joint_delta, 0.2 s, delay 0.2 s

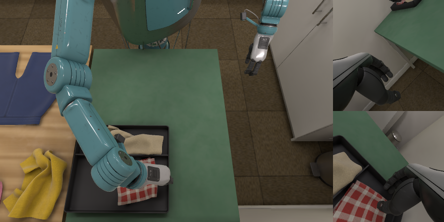R joints 65 40 -36 61 71 -78 -55, 621 -363 66, 0 -19 -98, 54 82 -17, 31, tips 15 24 124, 21 70 125, 4 70 125. L joints 31 47 -35 123 46 -68 10, 455 181 39, 0 0 -100, -78 63 0, 36, tips 15 -22 125, 21 -72 125, 4 -72 125. Torso joints 230. Base. Camera 671 -353 699, -32 21 -93, 54 84 1

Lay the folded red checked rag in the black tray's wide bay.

R414593547802474482817546t500476500i500524500m500524500 L500500500500500500500501t500500500i500500500m500500500 B500500500
